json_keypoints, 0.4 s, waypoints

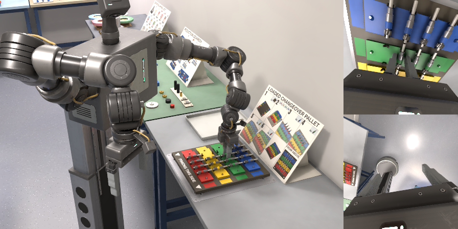R 452 -446 462, 0 0 -100, 0 -100 0, 110. L 399 327 53, 0 0 -100, 78 -63 0, 23. Base. Camera 977 -1086 1107, -46 74 -49, 85 52 -1
{"right": {"points": [451.5, -445.8, 582.0, 451.5, -380.8, 461.9, 451.5, -510.8, 462.0]}, "left": {"points": [398.9, 327.0, 173.2, 415.4, 313.8, 53.2, 382.3, 340.7, 53.3]}, "base": [0.0, 0.0, 0.000]}

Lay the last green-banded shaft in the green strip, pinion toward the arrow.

{"right": {"points": [451.7, -445.9, 581.9, 451.7, -380.9, 461.8, 451.7, -510.9, 461.9]}, "left": {"points": [382.5, 366.9, 205.0, 396.8, 355.5, 85.0, 368.4, 378.6, 85.0]}, "base": [0.0, 0.2, 0.000]}
